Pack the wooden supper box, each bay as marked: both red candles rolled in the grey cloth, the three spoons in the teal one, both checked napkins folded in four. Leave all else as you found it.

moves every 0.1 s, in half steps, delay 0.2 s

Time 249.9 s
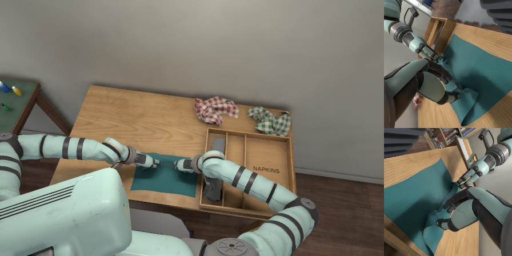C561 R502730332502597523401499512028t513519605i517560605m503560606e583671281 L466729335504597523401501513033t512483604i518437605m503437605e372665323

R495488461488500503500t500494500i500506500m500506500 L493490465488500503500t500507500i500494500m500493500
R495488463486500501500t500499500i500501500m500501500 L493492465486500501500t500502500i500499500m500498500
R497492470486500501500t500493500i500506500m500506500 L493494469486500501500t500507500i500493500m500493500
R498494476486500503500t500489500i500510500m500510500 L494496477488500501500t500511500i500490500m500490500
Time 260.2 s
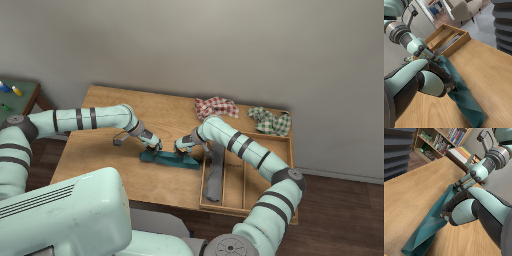C561 R500721345497598480401499513000t514537603i517549605m504544604e572664301 L470721348499598480401501512000t512461602i519456605m505454605e386657333

R506508527494502499500 L501508528496500502500
R504508526496500500500 L501508528494500501500
R504512524494500499500 L500512524494500501500m499510495
R504516524494500499500 L500516522494500501500
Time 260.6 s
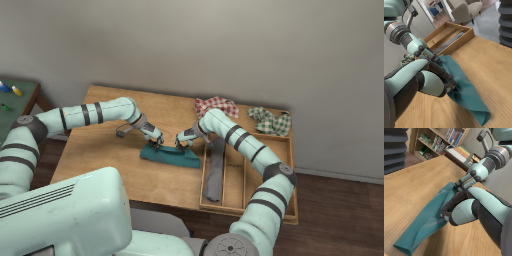C561 R501723351496597475401499513000t514537603i517549605m504544604e566665305 L471723354498597475401501512000t512461602i519456605m505454605e392660333

R504520522494500499500 L500518522494500501500
R504520520494500499500 L498520522494500501500
R505518516494500499500 L498520518494500501500
R505514512494500499500 L499516514494500501500
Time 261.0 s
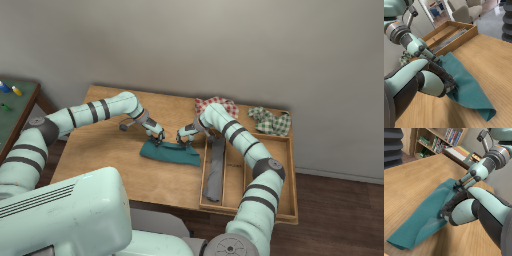C561 R501728357495595470401499513000t514537603i517549605m504544604e559667308 L472727360497595470401501512000t511461602i519456605m503454605e399663333

R503508506 L497508506
L498502500
hold
hold
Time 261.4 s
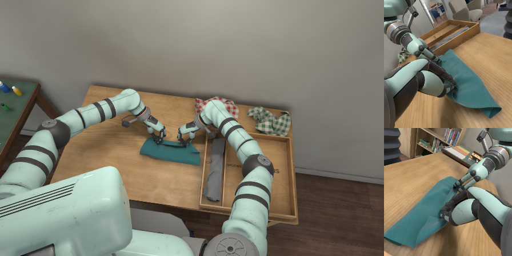C561 R502730360494594466401499513000t514537603i517549605m504544604e554668310 L472730363497594466401502512000t511461602i519456605m503454605e404665333

hold
R502504502494500499500 L498504502496500502500
R503510508490500501500 L497510508492500503500
R505516512490500501500 L499512514490500503500
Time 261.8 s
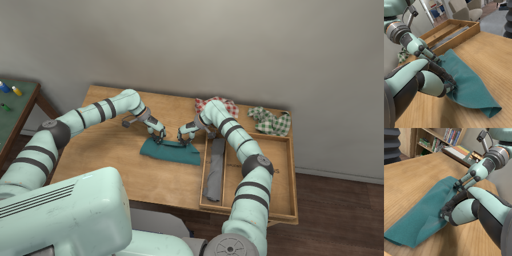C561 R502730360495594466401499513000t514537603i517549605m504544604e553668311 L472730363497594466401501512000t511461602i519456605m503454605e405665333

R505516514490500499500 L499514512490500503500
R503512510492500499500 L497514508492500503500
R502506504494500499500 L496508504494500501500
R502502498
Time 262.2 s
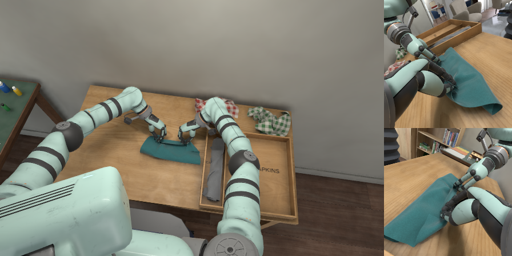C561 R503734363493591458401498513000t514537603i517549605m504544604e539668315 L473733366496591458401501512000t511460602i519456605m502454605e419666332

L497498494
hold
hold
R503500494508500497500 L496500498508502501500
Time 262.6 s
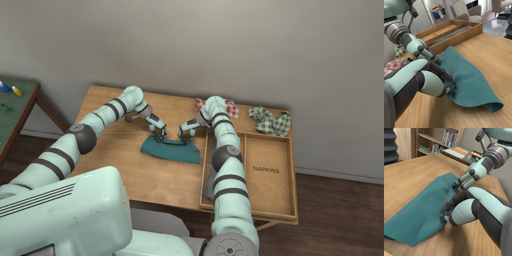C561 R503735364493590456401498513000t514537603i517549605m504544604e533667317 L473734366496590456401501512000t511461602i519456605m502454605e423666331

R504502498516500495500 L496502500516502501500
R506502501518500496500 L494502501520500500500e447510503
R506504503518498498500e529512487 L494502503520500498500
R506504505518498498500m500493496 L493504507520500498500t505479488
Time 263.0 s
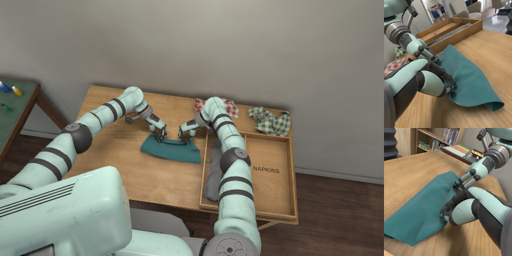C561 R503736365495593463401500513000t514537603i517549605m504544604e542669314 L473735367496593463401500513000t511460602i519456605m502454605e415667332

R508504505518500496500 L493504507518502500500t505479489
R508502505516500497500t501516493i500484494m500496498 L493502505514502499500t504486493i498513494m501507496
R508502503512500499500t499502499i501493498m501502500 L494504503512500501500t502499499i499504498m501501498
R508500503510500497500t498491502i501501500m501507501 L492502503510500501500t501512502i499495500m501495500
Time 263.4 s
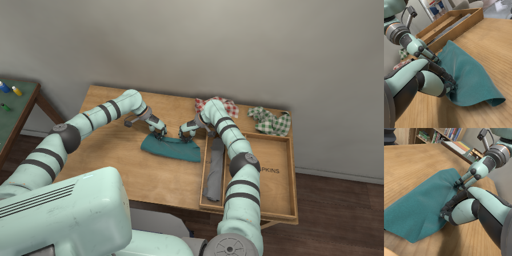C561 R503737367497597474401500512000t515537603i516550605m503544604e547670312 L473736369497597475401501513000t511460602i519455605m502454605e410668332

R506498503510500497500i501499500m501505501 L492502503510500499500t501510503i498498500m501498500
R504498502510500499500t498485502i501505500m500508501 L496500504510500499500t501516503i498493500m501493501
R504496504510500499500t499494501i500502500m500502501 L497496506510500499500t501507501i499496500m500497500
R503492508510500499500t500492500i500507500m500506500 L497492508510500499500t500509500i500492500m500492500
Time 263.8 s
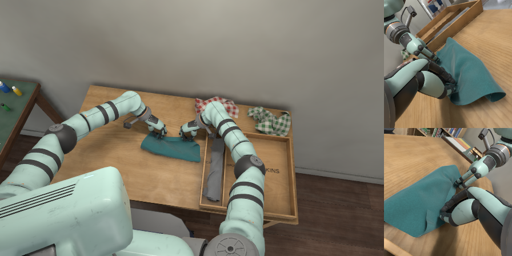C561 R505738369498599483401500512006t513531604i518550605m504550605e551671310 L472738371498599483401500513005t512469604i518451605m503451605e406669332

R503488510510500499500t500499500i500502500m500501500 L497488510510500499500t500501500i500499500m500499500
R503480510510500499500t500494500i500507500m500507500 L497482512512500499500t500505500i500495500m500494500
R501474506512502499500t500499500i500501500m500502500 L495474510512500499500t500502500i500498500m500498500
R498468498510510499500t500494500i500506500m500507500 L486468501508500499500t500507500i500493500m500493500
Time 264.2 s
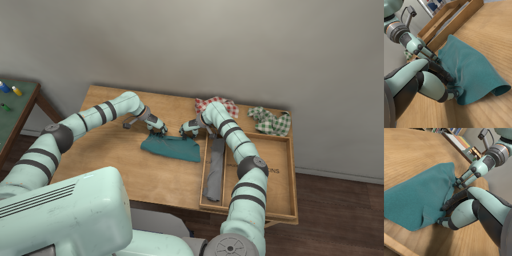C561 R506737371499600491401500512019t513523605i518555605m504555605e553670310 L471736374499600491401500513018t513477605i517445605m504445605e404667332

R495462488506518499500t500499500i500501500m500501500 L479462492506500499500t500502500i500498500m500499500
R492454481504522498500t500493500i500506500m500506500 L471456487t500506500i500494500m500494500
R488450477504522498500t500498500i500501500m500501500 L465452487504500498500t500501500i500499500m500499500
R488456479504522498500t500493500i500506500m500506500 L467458487504500498500t500506500i500495500m500494500
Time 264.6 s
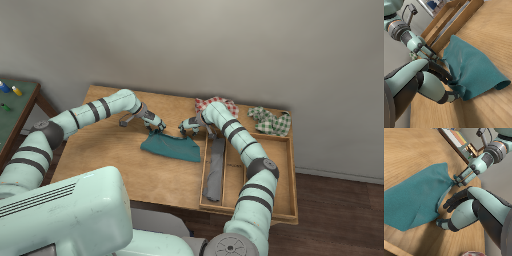C561 R505730371500600497402501522027t513520605i518559605m503560605e563667306 L468729374499600498401500513028t513481605i517440605m504440605e394663333

R491466483502520500500t500493500i500507500m500506500 L475468490502500500500t500504500
R495480490502512500500t500494500i500506500 L486482495
hold
hold
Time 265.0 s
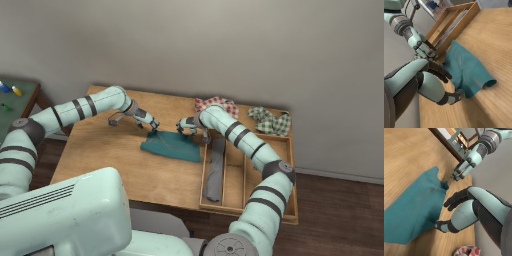C561 R503722367501600500407501537041t512513605i518566606m503566606e569663304 L462721373500600500401500513038t512486605i517435605m503435605e386660332

hold
R496496496500512502500t500499500i500502500m500502500 L494496497
R493496491500522502500t500498500 L486494499
R489496491500524500500i500502500m500502500 L482492500502498500500
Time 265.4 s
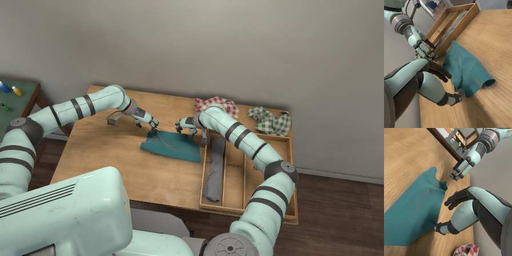C561 R503721367501600500408501539044t512511605i518568606m503568606e570663304 L461721373500600500401500513039t512487605i517435605m503434605e385660332

R487498491500526500500t500498500m500502500 L480492502
R487498491500526500500t500498500i500502500m500502500 L478492502e492492499
R487498491500526500500t500497500i500502500m500502500 L476492504e490490499
R485498489500526500500i500502500m500502500 L476492504500498500500
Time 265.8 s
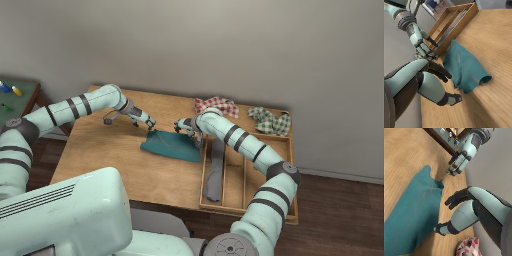C561 R500721366501600500417500556049t512509605i518570606m503570606e571662303 L457721373500600501401500512039t512487605i517435605m503434605e382658331

R485498487500526500500t500497500i500503500m500503500 L474494504
R485496489500526500500i500502500m500502500 L474492504
R483496488502524498500t500498500i500502500m500502500 L474494502
R483498488502524500500 L474494502500498500500
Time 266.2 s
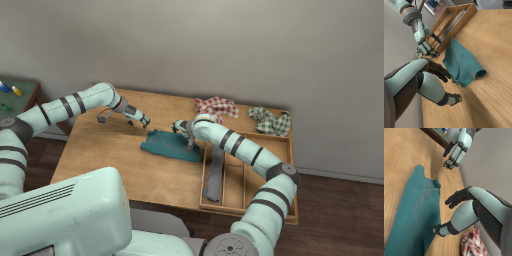C561 R497721364501600500430501572054t512506605i518573606m503573606e570664302 L452719375500600501401500511039t512487605i517435605m503434605e379657330

R483498488500526500500t500498500i500502500m500502500 L476494502
R485496489500526500500 L480494502
R485496489502526500500t500498500i500502500m500502500 L482496502500498502500
R485500489502526500500 L482496500
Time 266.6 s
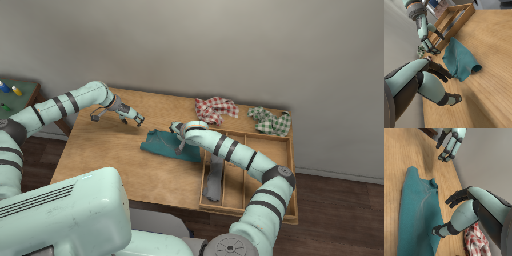C561 R494721362501600500443501582057t512505605i518574606m503574605e568667302 L447719376500600500401500510039t512487605i517435605m503434605e376657329

R485502489500526500500t500498500i500502500m500502500 L484496499500498500500
R485506487500526500500 L484496499
R483510486500526500500e474522502 L484498501500498500500
R481512486502526500500e472522501 L484498501
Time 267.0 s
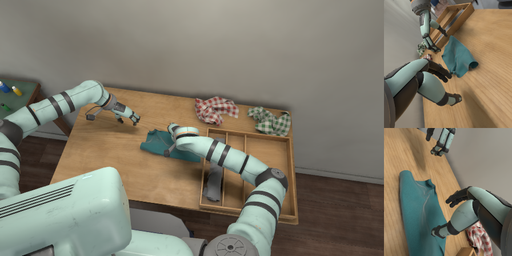C561 R490722360501600500463500593061t512502605i518576606m503577605e563674301 L442719376499600500400499509039t512487605i517435605m503434605e373656327

R483514486502526498500t501498500i500501500m500501500 L486496499500498500500
R485516487500526498500 L486496499500496500500
R485516487500526500500i500502500m500502500 L488496499
R485514489502526500500t500499500 L490496499
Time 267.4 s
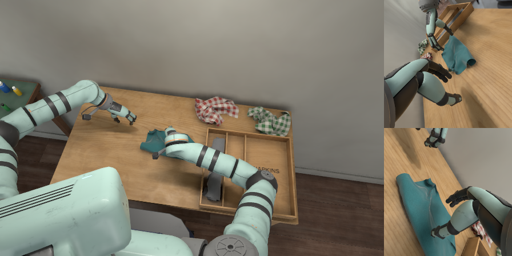C561 R486726357501600501483500599064t513501605i518577606m503577605e557680301 L439719377500600500400500507039t512487605i517435605m503434605e371656326

R487512489502526500500t500499500i500502500m500502500 L490498499502498500500
R491510491500526500500 L492498499
R495506491500524500500 L494496497500498500500
R496502496502514500500 L498496498
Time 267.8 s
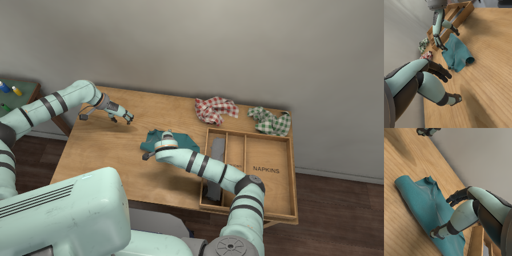C561 R483729356501600501501499600067t513500605i518579606m503579605e551684299 L436719377500600501400500506039t512487605i517435605m503434605e370656326

R500500498
hold
hold
hold
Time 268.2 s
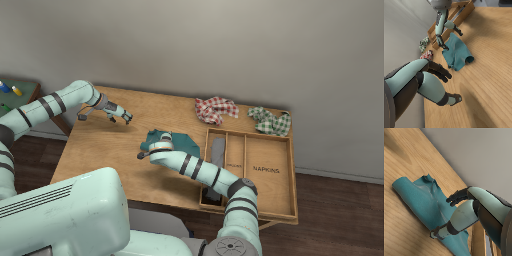C561 R483730355501600501512499599068t513499605i518580606m503580605e547688298 L435719377500600501400500505039t512487605i517435605m503434605e369656325

hold
hold
L502496496
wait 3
R500508498t500501500
R500522498t500505501i500497501m500498500
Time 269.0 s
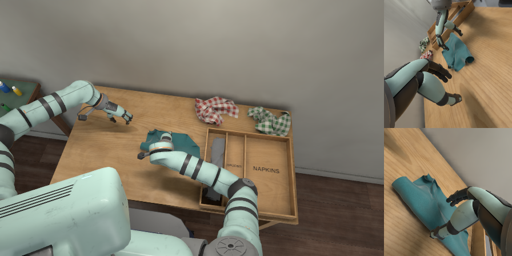C561 R483730355501600501512499599068t513499605i518580606m503580605e547688298 L436718377500600501400500505039t512487605i517435605m503434605e369656325

R500530498500498502500t499500500i500501500m500500499
R500530498t500504500i500498500m500498500e500498502
R500526498t500498499i500501499
R502518498t500499500i500501500
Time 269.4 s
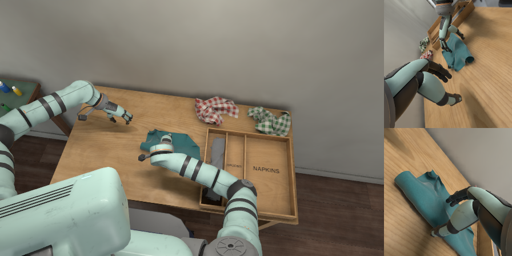C561 R482737355500600501511499599065t513501605i518579606m503579605e547688298 L436718377500600501400500505039t512487605i517435605m503434605e369656325

Rt500505500i500497500m500497500
R502500498t500501500i500499500m500499500
Rt500506500i500496500m500498500
Rt500500499
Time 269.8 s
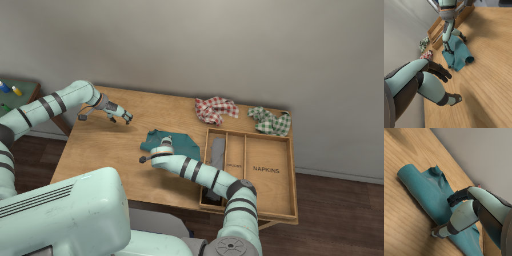C561 R482740355500600501511499599061t513503605i518578606m503577605e547688297 L436718377500600501400500505039t512487605i517435605m503434605e369656325

Rt500501500i499500500
Rt500506500i500496500m500496500
Rt500499500i500499500m500499500
Rt500501500i500497500m500497500
Rt500502500i500500499
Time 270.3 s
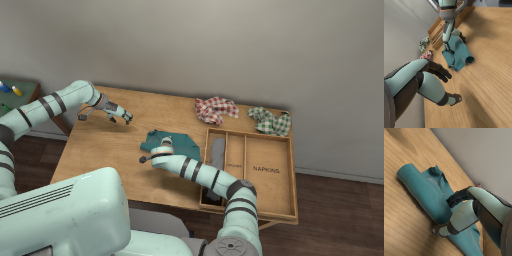C561 R482740355500600501511499599054t513507605i518574606m503574605e547688297 L436718377500600501400500505039t512487605i517435605m503434605e369656325

Rt500508500i500496500m500497500
Rt501514499i500493500m500495499
Rt500500499i500497500m500497500
Rt500502500i500496500m500497500
Rt500506499i500493499m500495500
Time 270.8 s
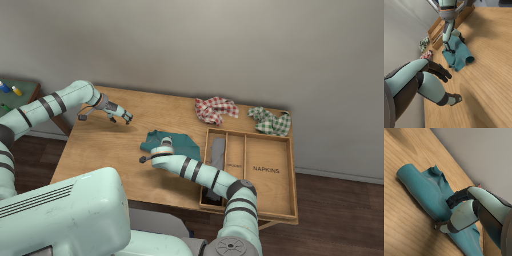C561 R482740355500600501511499599040t513516604i518568606m503569605e547688297 L436718377500600501400500505039t512487605i517435605m503434605e369656325

Rt500511499i500492499m500495499
Rt501512498i500492499m500494499
Rt500509498i500494499m500495499
Rt500508498i500494499m500495499
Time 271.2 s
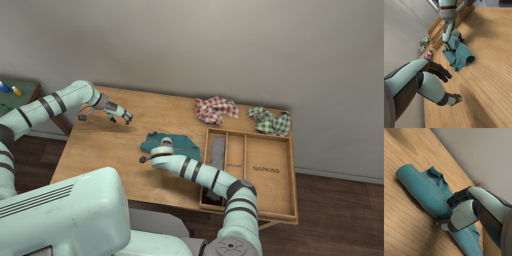C561 R482740355500600501511499599027t513523603i518561605m503564604e547688297 L436718377500600501400500505039t512487605i517435605m503434605e369656325

Rt500505499i500495500m500495500
Rt500505499i500496500m500496500
Rt500505499i500496499m500496500
Rt500505499i500496499m500496500
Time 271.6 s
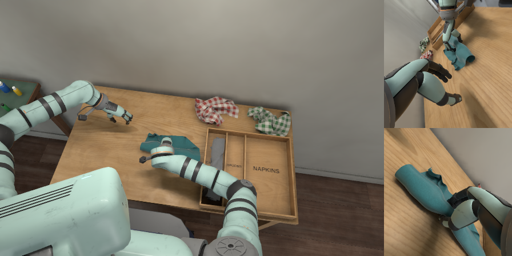C561 R482740355500600501511499599015t513529602i518555604m503559604e547688297 L436718377500600501400500505039t512487605i517435605m503434605e369656325

Ri500496499
Rt500504500i500496500m500497500
hold
Rt500501500i500499500
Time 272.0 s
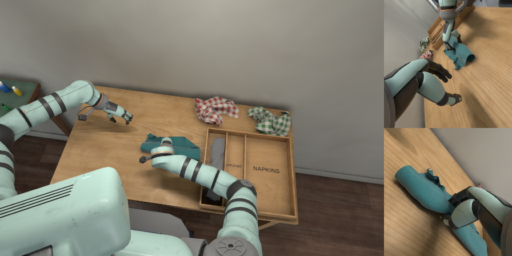C561 R482740355500600501511499599007t513533601i518551603m504554604e547688297 L436718377500600501400500505039t512487605i517435605m503434605e369656325

Rt500499500m500499500
Rt500497501i500501500
Rt500496502i500501501m500500501
Rt500496502i500502501
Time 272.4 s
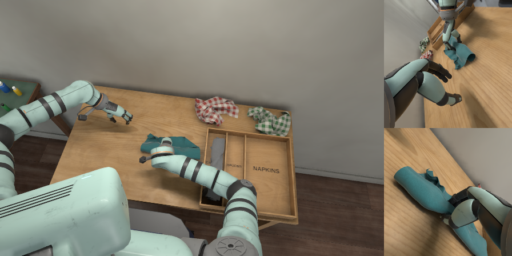C561 R482740355500600501511499599006t513533602i518551604m504553604e547688297 L436718377500600501400500505039t512487605i517435605m503434605e369656325

Rt500497501
hold
hold
hold
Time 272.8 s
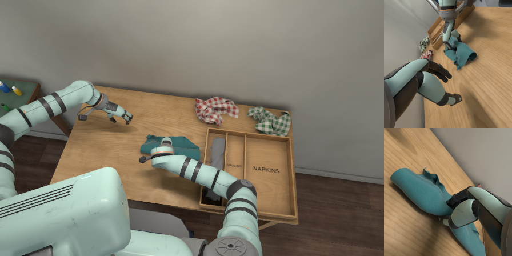C561 R482740355500600501511499599011t513529604i518553605m503553605e547688297 L436718377500600501400500505039t512487605i517435605m503434605e369656325

Rt500499500
hold
Rt500501500
Rt500506499i500497500m500498500
Rt501511497i500493499m500496499
Rt501514495i499491497m500495498
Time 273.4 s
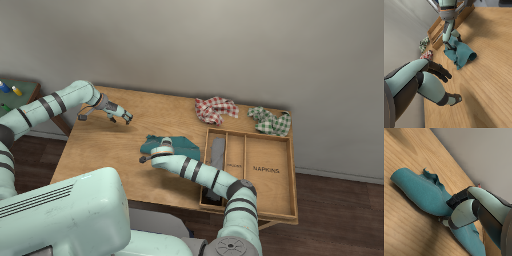C561 R482740355500600501511499599012t513528604i518553605m503553605e547688297 L436718377500600501400500505039t512487605i517435605m503434605e369656325

Ri499492497m500495498
Rt501509496
Rt501509497
R500494498
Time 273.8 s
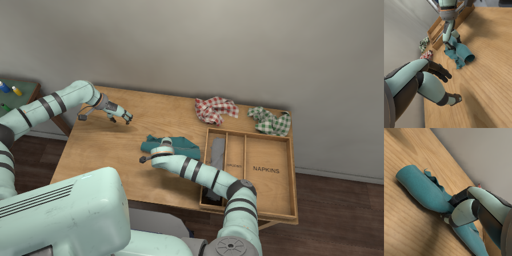C561 R482740355500600501511499599001t513535602i517549604m503550604e547688297 L436718377500600501400500505039t512487605i517435605m503434605e369656325

R500490498
R500486498i500493498m500496499
R502482498
R502480498t501509496i500492497
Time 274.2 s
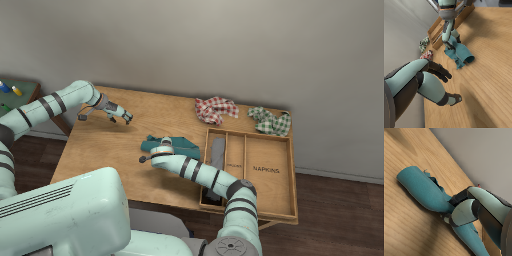C561 R482738355500600501511499599001t513535602i517549604m503549604e547688297 L436718377500600501400500505039t512487605i517435605m503434605e369656325

R500478498t501510496
R500476498
R502472496
R502470496
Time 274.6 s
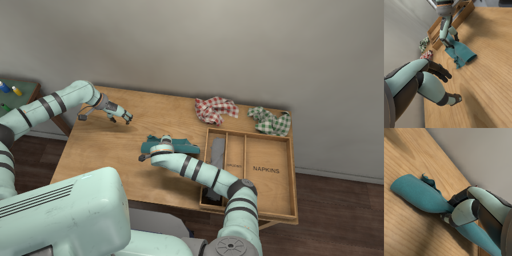C561 R482734355500600501511499599001t513535602i517549604m503549604e547688298 L436718377500600501400500505039t512487605i517435605m503434605e369656325

R502472496
R502474496
R502478496e505490509
R502486496e503492508
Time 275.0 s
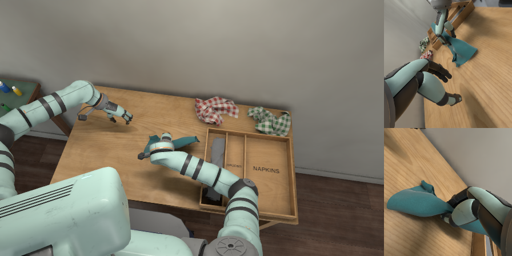C561 R482730355500600501511499599001t513536602i517549604m503549604e548688298 L436718377500600501400500505039t512487605i517435605m503434605e369656325

R502494498498500500500e502498502
hold
hold
hold
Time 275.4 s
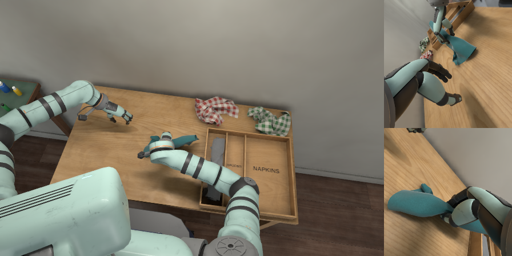C561 R483728355500600500511500599001t513536602i517549604m503549604e548687299 L436718377500600501400500505039t512487605i517435605m503434605e369656325

hold
hold
R502496496
hold
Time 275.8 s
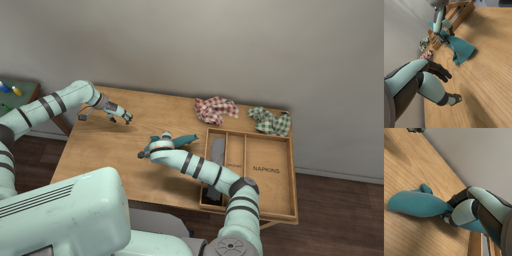C561 R483728355500600500511500599001t513536602i517549604m503549604e548687299 L436718377500600501400500505039t512487605i517435605m503434605e369656325

hold
hold
R500504498
R500514500
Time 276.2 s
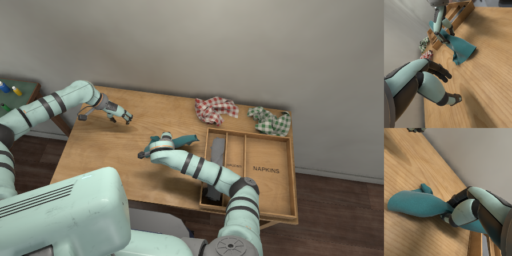C561 R483728354500600500511500599001t513536602i517549604m503549604e548687299 L436718377500600501400500505039t512487605i517435605m503434605e369656325

R500520500
R500520498
R500520500
R500518500
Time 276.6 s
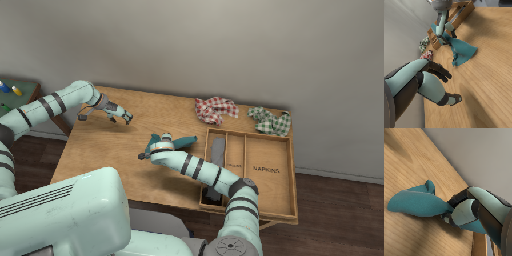C561 R483732355501600500511500599001t513536602i517549604m503549604e548688298 L436718377500600501400500505039t512487605i517435605m503434605e369656325

R500516498
R500514496
R500512498
R500510498
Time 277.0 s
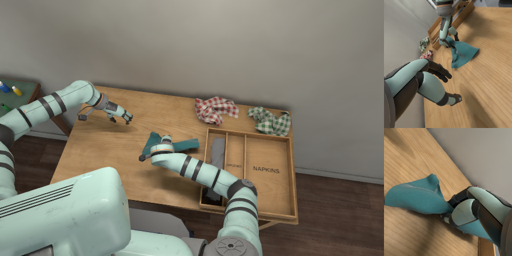C561 R482737355500600500511500599000t513536602i517549604m503549604e547688297 L436718377500600501400500505039t512487605i517435605m503434605e369656325

R502508498
R502504498t501509497i500493498
Rt501507498i500494498
Rt501506498i500495498m500498499
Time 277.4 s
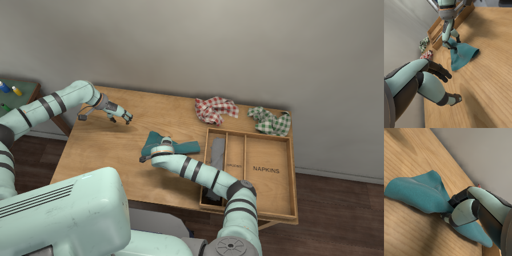C561 R482739355500600500511500599000t513536602i517549604m503549604e546689297 L436718377500600501400500505039t512487605i517435605m503434605e369656325

Rt501502499i500497499m500499500
Rt500495500i500501500m500502500
Rt500491502i500504501m500504501
Rt500490502i500505501m500505501
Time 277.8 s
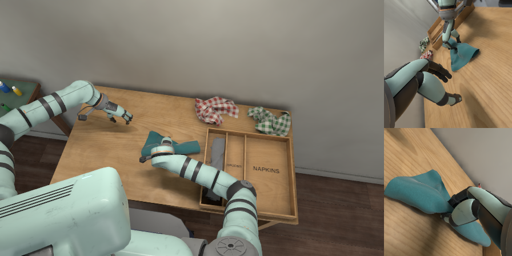C561 R482739355500600500511500599002t513534603i518549604m503549605e546689297 L436718377500600501400500505039t512487605i517435605m503434605e369656325

hold
Ri500503500
Rt500496500i500504500m500504500
hold
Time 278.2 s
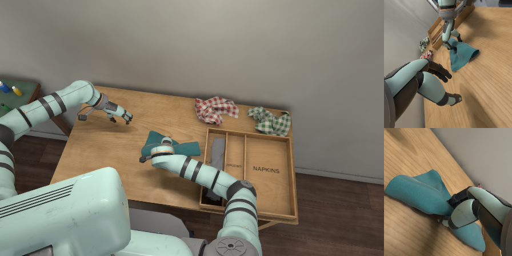C561 R482739355500600500511500599016t513525605i518554605m503554606e546689297 L436718377500600501400500505039t512487605i517435605m503434605e369656325

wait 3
Rt500498500i500502500m500502500
Rt500496500i500504500m500504500
hold
hold
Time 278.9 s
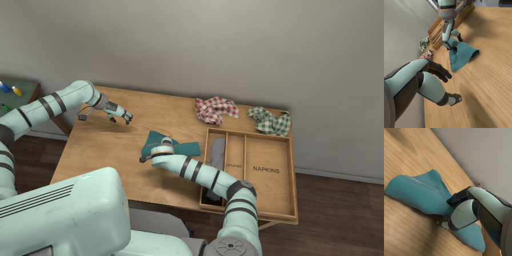C561 R482739355500600500511500599023t513522605i518557605m503557605e546689297 L436718377500600501400500505039t512487605i517435605m503434605e369656325

R500496498
hold
Rt500498500i500502500m500502500
R502496498t500496500i500504500m500504500
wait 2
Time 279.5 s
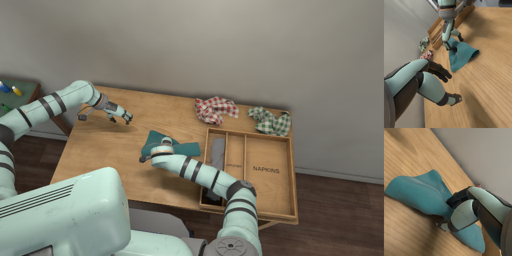C561 R482739355500600500511500599030t513518605i518561605m503561605e546689297 L436718377500600501400500505039t512487605i517435605m503434605e369656325

hold
hold
Rt500498500i500502500m500502500
Rt500496500i500503500m500504500
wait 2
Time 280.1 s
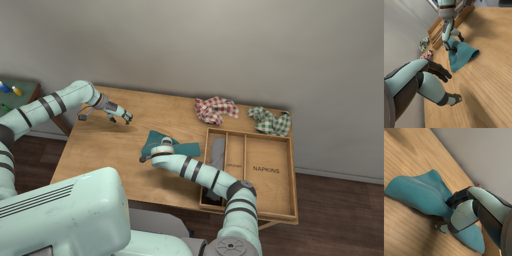C561 R482739355500600500511500599040t512513605i518566605m503566605e546689297 L436718377500600501400500505039t512487605i517435605m503434605e369656325

hold
hold
Rt500498500i500502500m500502500
Rt500496500i500504500m500504500
R500496498
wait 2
